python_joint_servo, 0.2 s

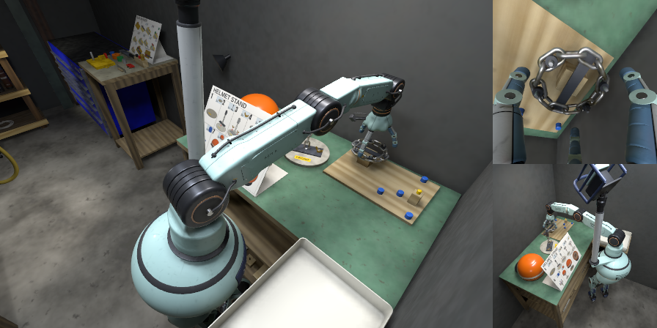R joints -40 66 30 -3 70 -6, 568 484 119, 13 11 -98, 67 72 17, 142, tips 0 -82 147, 70 41 147, -70 41 147. Torso joints 310. Base. Camera 144 -386 738, -7 75 -66, 100 9 -1
arm.servo_j([-0.702, 1.155, 0.525, -0.061, 1.219, -0.106])
arm.gripper.move(0.142)
arm.move_thumb(0.000, -0.082, 0.147)
arm.move_index(0.070, 0.041, 0.147)
arm.move_middle(-0.070, 0.041, 0.147)
torso.move(0.310)
base.move(0.000, 0.000, 0.000)

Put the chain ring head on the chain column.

arm.servo_j([-0.701, 1.172, 0.535, -0.061, 1.192, -0.105])
arm.gripper.move(0.130)
arm.move_thumb(0.000, -0.078, 0.148)
arm.move_index(0.065, 0.038, 0.149)
arm.move_middle(-0.065, 0.038, 0.149)
